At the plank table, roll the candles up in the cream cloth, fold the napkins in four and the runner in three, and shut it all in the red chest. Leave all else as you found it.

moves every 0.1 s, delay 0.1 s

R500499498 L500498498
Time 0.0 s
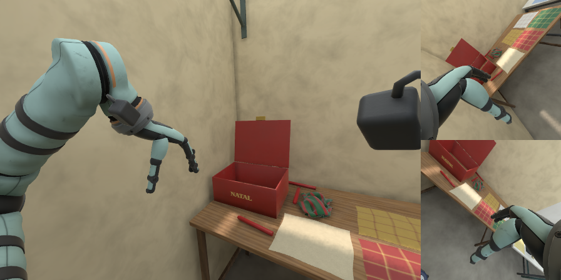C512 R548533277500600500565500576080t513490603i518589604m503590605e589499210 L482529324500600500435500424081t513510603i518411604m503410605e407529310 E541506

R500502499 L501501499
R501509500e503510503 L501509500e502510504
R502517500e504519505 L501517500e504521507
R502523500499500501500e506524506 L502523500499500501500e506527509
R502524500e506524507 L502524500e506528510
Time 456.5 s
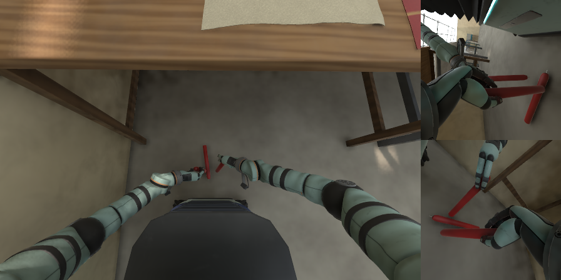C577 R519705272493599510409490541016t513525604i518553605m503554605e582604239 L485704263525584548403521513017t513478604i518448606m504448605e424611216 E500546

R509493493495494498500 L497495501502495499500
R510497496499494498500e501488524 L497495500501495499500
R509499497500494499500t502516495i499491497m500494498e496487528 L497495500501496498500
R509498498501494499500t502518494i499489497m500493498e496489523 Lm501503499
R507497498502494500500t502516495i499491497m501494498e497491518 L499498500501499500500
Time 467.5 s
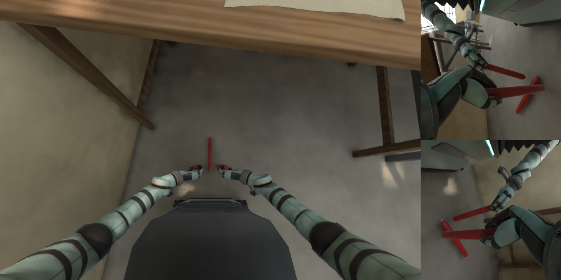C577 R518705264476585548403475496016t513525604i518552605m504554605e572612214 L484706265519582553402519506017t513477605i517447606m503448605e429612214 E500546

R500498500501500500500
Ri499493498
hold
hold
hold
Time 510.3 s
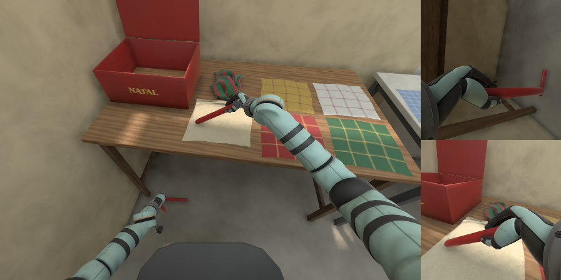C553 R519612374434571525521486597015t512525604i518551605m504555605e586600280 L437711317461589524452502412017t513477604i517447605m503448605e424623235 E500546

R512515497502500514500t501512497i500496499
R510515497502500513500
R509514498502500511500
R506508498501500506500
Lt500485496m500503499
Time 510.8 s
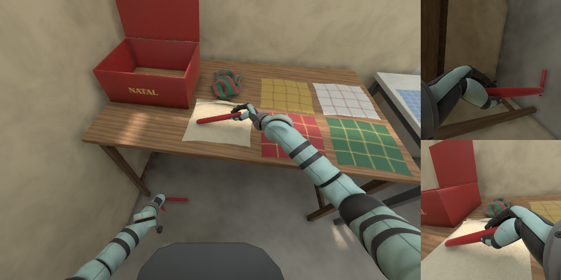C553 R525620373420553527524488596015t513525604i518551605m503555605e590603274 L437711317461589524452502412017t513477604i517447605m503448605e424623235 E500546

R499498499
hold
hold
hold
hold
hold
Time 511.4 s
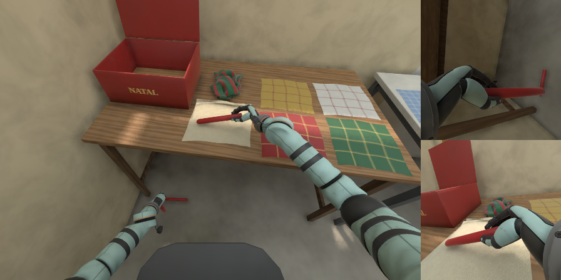C553 R525620373419553527524488596015t513525604i518551605m503555605e590603274 L437711317461589524452502412017t512477604i517448605m503448605e424623235 E500546

hold
R501504498500501500500t500510497i499498499m501493497
R504511498t500508497
R505513498t500507498i500499500m501494498 Lt503485496
R504513498
R503513499t500507498m500495498
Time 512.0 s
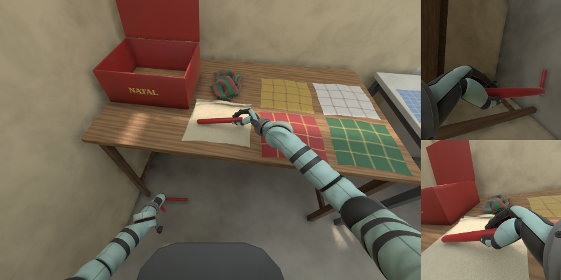C553 R526626373420553527525488596016t513525604i518551605m504555605e590604273 L437711317461589524452502412017t513477604i517447605m503448605e424623235 E500546

R503512499t500506498i500500499
R502509498m500495498
R501507498
R501505499
R501503499
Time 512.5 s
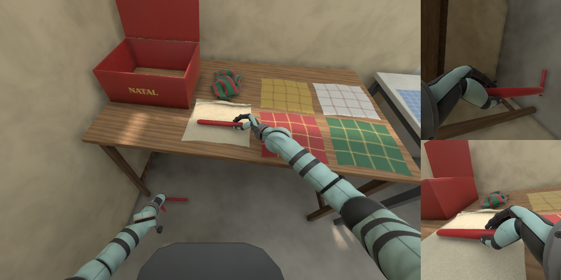C553 R528632373420553527525488596016t513524604i518552604m504555605e590604273 L437711317461589524452502412017t513477604i517447605m503448605e424623235 E500546

R500501499t499505499i500500501
hold
hold
R500498499t500506499
hold
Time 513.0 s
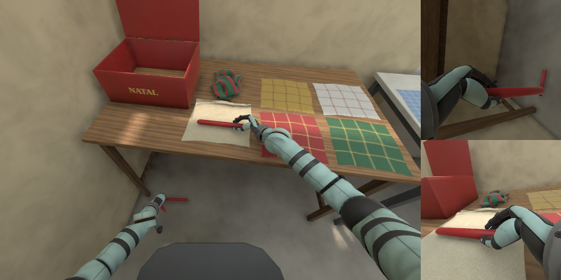C553 R528633373420553527525488596017t512524604i518553605m504555605e590603273 L437711317461589524452502412017t513477604i517447605m503448605e424623235 E500546

R500499499
R500500499500499499500
R500501499500497498500
R501501500501497497500
R501501500
R500500499500499499500
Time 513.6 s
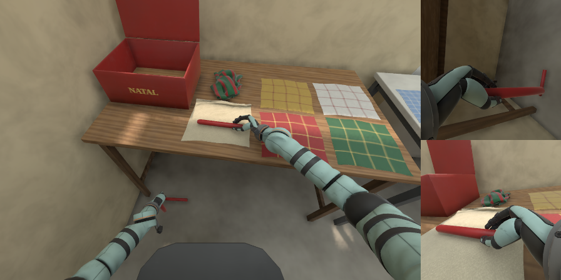C553 R528634373420555525521487597017t513524604i518553605m504555605e592601275 L437711317461589524452502412017t513477604i517447605m503448605e424623235 E500546

hold
hold
Rt499504499i499498499m500497499
Rt500501500i500499500m500499500
Rt500499500i500501500m500501500
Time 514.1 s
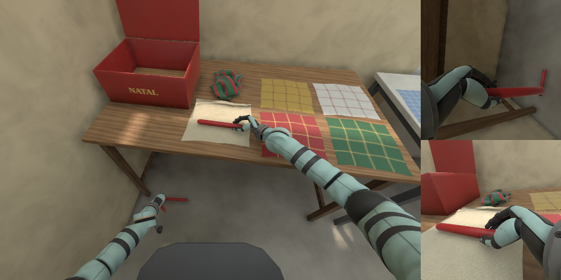C553 R528634373420555524521487597017t513524604i518553605m504555605e592600276 L437711317461589524452502412017t513477604i517447605m503448605e424623236 E500546

Rt500499500i500501500m500501500
Rt499498500i500502500m500502500
Rt500497500i500503500m500503500
Rt499494500i500508500m500506500
Rt500494500i500508500
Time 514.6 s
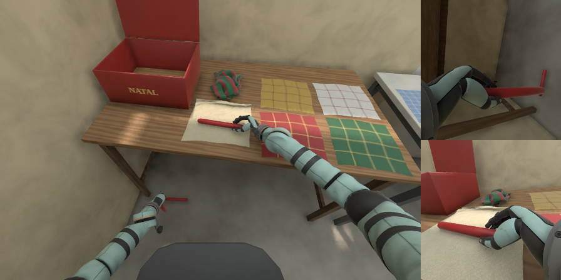C553 R528635373420555524521487597025t513520604i518558605m504559605e592600276 L437711317461589524452502412017t513477604i517447605m503448605e424623235 E500546

Rm500504500
Rt500497500i500502500
hold
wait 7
R500499501
R500500503499501499500
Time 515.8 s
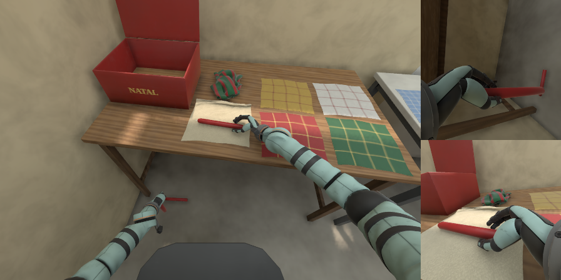C553 R528635373420555524521487597035t513516604i518563605m504563605e592600276 L437711317461589524452502412017t513477604i517447605m503448605e424623235 E500546

hold
Lt501485496
hold
hold
Rt500505500i500495500m500495500
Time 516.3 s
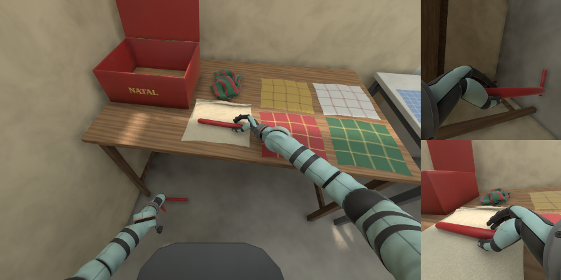C553 R528635374421556524521488597035t513516604i518563605m504563605e591600277 L437711317461589524452502412017t512477604i517447605m503448605e424623235 E500546

hold
Rt500505500i500495500
Rt500504500i500495500m500495500
Rt500504500i500495500m500495500
Rt500504500i500495500m500495500
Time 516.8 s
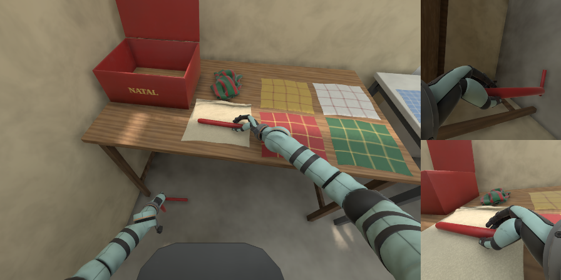C553 R528635374421556524521488597023t513521604i518557605m504557605e591600277 L437711317461589524452502412017t512477604i517447605m503448605e424623235 E500546

Rt500502500i500495500m500495500
Rt500503499i500498499m500499499
Rt501511497i499494498m500498499
Rt501519494i499490496m500496498
Rt502520494i499488496m500494498
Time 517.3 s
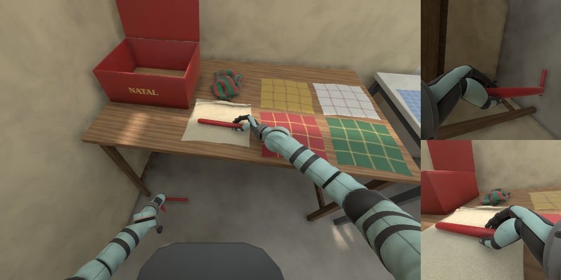C553 R528635374421556524521488597018t513523604i518554605m504554605e591600277 L437711317461589524452502412017t512477604i517447605m503448605e424623235 E500546

Ri499487496m500493498
Rt501516496i500489497m500494498
Rt501512496i500491497m500495498
hold
Rt501513496
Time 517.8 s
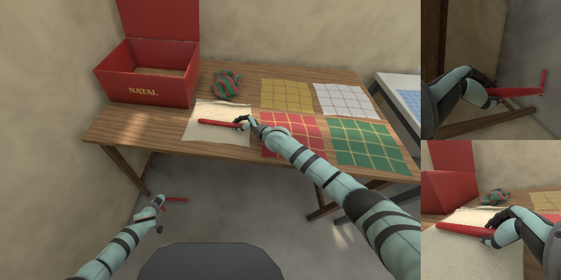C553 R528635374421556524521488597017t513523604i518553605m503554605e591600277 L437711317461589524452502412017t512477604i517447605m503448605e424623235 E500546

hold
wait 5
R500496499500500498500
R499493499500500496500
R498490499499500495500
R497487499498500493500
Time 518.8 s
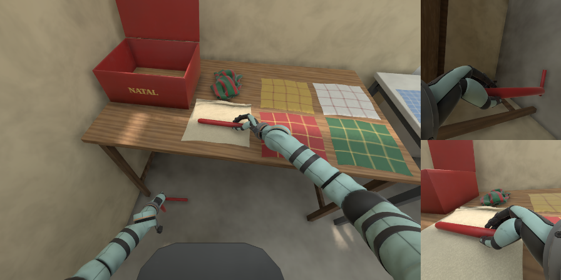C553 R528633374424560524521488597017t513523604i518553605m503553605e591601276 L437711317461589524452502412017t512477604i517447605m503448605e424623235 E500546

R497483500498500491500
R496480501498500489500
R493479501498500487500
R492477501497500486500t501515496
R490475501497500485500t501517495i499490497m501495498
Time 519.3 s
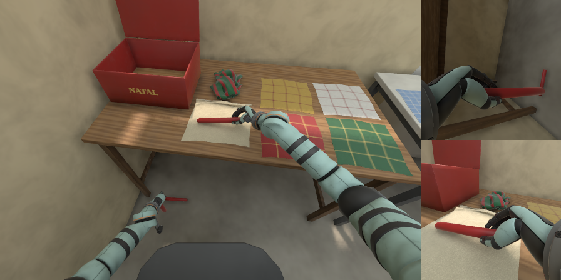C553 R525624375439577521518488598017t513523604i518553605m503553605e588599280 L437711317461589524452502412017t512477604i517447605m503448605e424623235 E500546

R488475501497500484500t502518494i499489496m501494497
R487476501496500483500t502519493
R486477502496500483500
R484478503497500483500t502519494
R483479503497500483500
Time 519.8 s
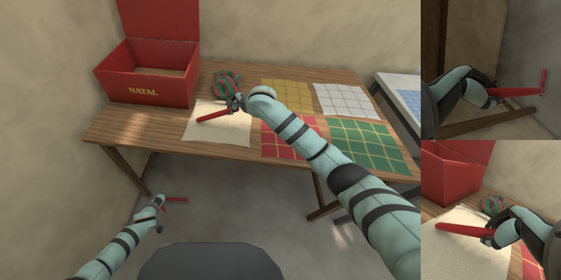C553 R519612376467593515515489598016t512524604i518553605m504554605e579590292 L437711317461589524452502412017t512477604i517447605m503448605e424623235 E500546

R482480502496500484500
R481481502496500484500
R480482503497500483500
R478484503497500483500
R478486503497500484500
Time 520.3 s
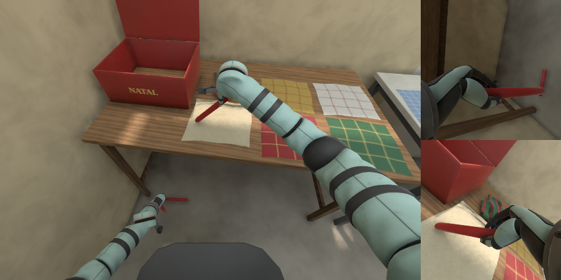C553 R509603378497600508512492599017t512524604i518553605m504554605e562578302 L437711317461589524452502412017t512477604i517447605m503448605e424623235 E500546

R478487504497500484500
R478488504497500484500
R478490503497500484500
R478492503497500485500
R481493501498499487500
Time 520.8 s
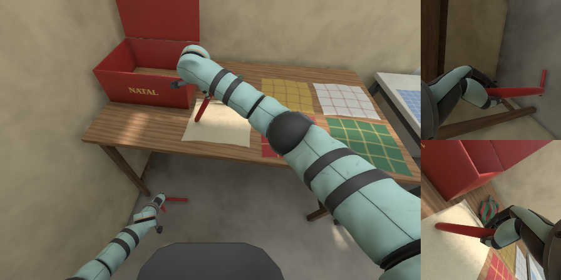C553 R497598381528596501510496599017t512524604i518552605m504554605e535561303 L437711317461589524452502412017t512477604i517447605m503448605e424623235 E500546

R491492495499499489500e472476492
R502490488499498491500t504519494e498494501
R509488483498497491500e511507505
R511488479497497490500e514510504
R514489474497496491500e523517505 Lt502485496i500510497m501504498
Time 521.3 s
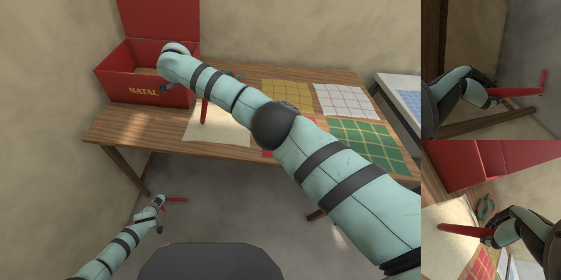C553 R498593374547588499505498600016t514524604i518553605m504553604e533559303 L437711317461589524452502412017t512477604i517447605m503448605e424623235 E500546

R518490468498495494500e532526504
R524492465499495496500e536532500
R526493466499495498500e536526499
R517496478499497499500e523512500
R507498492
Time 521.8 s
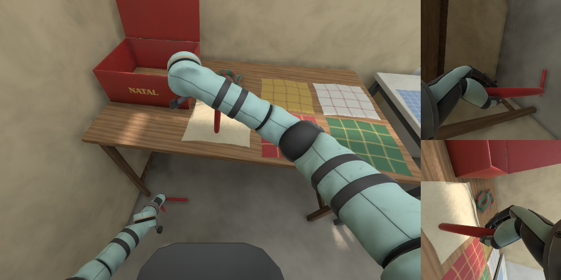C553 R508590359552585504495499600016t514524604i518553605m504553604e551572304 L437711317461589524452502412017t513477604i518447606m504448605e424623235 E500546

hold
Rt501513496i499492498m499496499
hold
R501498498500500500500
R502499498t500513496
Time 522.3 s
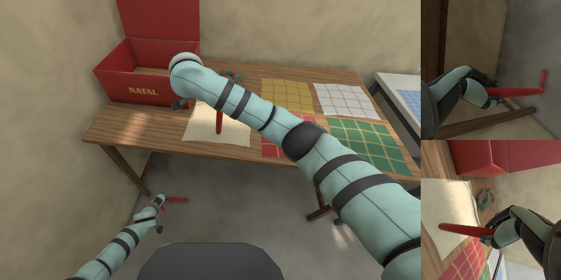C553 R508590359553585503495500600017t514524604i517554605m503554605e551572304 L437711317461589524452502412017t513477604i518447606m504448605e424623235 E500546

R502499497
hold
hold
R501498499
hold
R508497490500498500500e511501500
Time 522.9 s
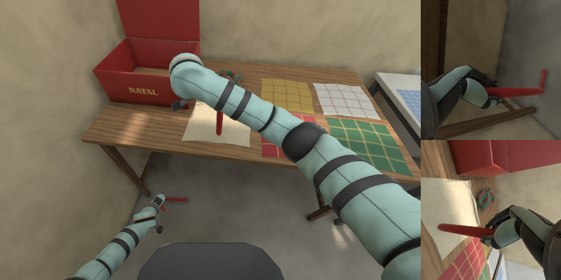C553 R508590358553585503495500600017t513524604i517554605m503554605e552572304 L437711317461589524452502412017t513477604i518447606m504448605e424623235 E500546

R519495475501496499500e529502501
R526493465501494499500i500490497m501495498e543492504
R528494462500493499500t500515495i500489496m501494498e549472507
R528494462499494498500t500517495i500488496m501493498e547455506
R528494462498494498500t501518494i499488496e542450502
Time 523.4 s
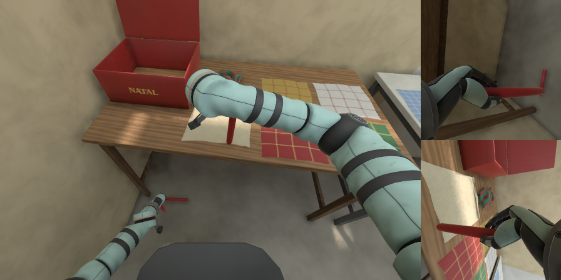C553 R521588341554584511483498599017t513524604i518553605m504554605e574562305 L437711317461589524452502412017t513477604i518447606m504448605e424623235 E500546

R528494462498494498500e536452498 Lt503485496
R528494462498495498500t502519494m500493497e531454494
R527498464499494498500e528461490
R527505465499493498500e527477488
R523517472498492499500
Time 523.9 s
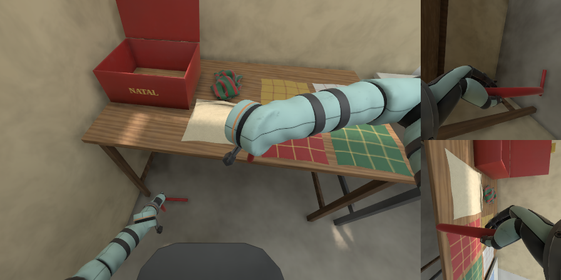C553 R536588322555582518470499595016t512524604i517553605m503553605e592542302 L437711318461589524452502412017t514477604i518447606m504448605e424623236 E500546

R516531483499492500500
R511539492500492500500t502516495i500490497m500495498
R509543495500492500500t501513496i500492497
R508543495500492501500t502515495i500491497e520542477
R508543495500491501500t502517495i499490497m501494498
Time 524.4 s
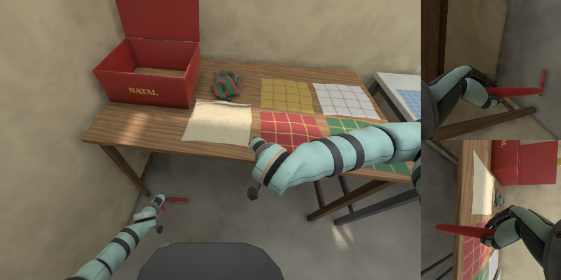C553 R542610317551582526455500589017t512524604i518553605m503554605e604563292 L437711317461589524452502412017t514477604i518447606m504448605e424623235 E500546

R508543496501491501500t502519493i499489496m501493497
R507543497501491501500t502519494
R507543497500491501500e509509488
R507543496500492501500e506507491
R507543496500491501500e504508492
